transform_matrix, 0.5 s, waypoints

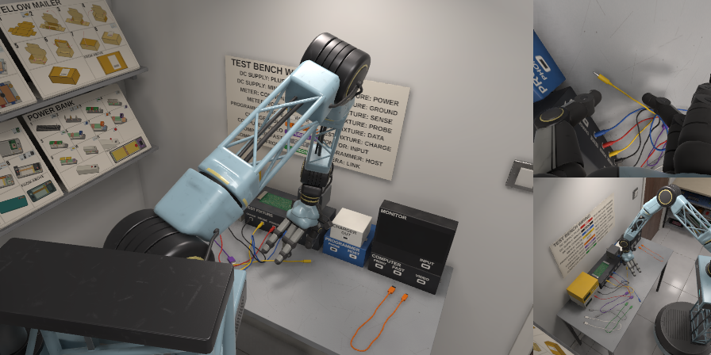R 651 -201 73, -13 11 -99, -73 66 17, 70, tips 0 -48 174, 30 122 159, 0 45 177, -30 124 157. Base. Camera -403 -237 975, 85 12 -52, 15 -99 2
matrix: -0.667 -0.734 -0.129 0.651 -0.745 0.657 0.114 -0.201 0.001 0.172 -0.985 0.073; gripper: 0.070; thumb: 0.000 -0.048 0.174; index: 0.030 0.122 0.159; middle: 0.000 0.045 0.177; ring: -0.030 0.124 0.157
base: 0.000 0.000 0.000

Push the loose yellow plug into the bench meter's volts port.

matrix: -0.667 -0.734 -0.129 0.652 -0.745 0.658 0.113 -0.201 0.001 0.171 -0.985 0.042; index: 0.030 0.126 0.156
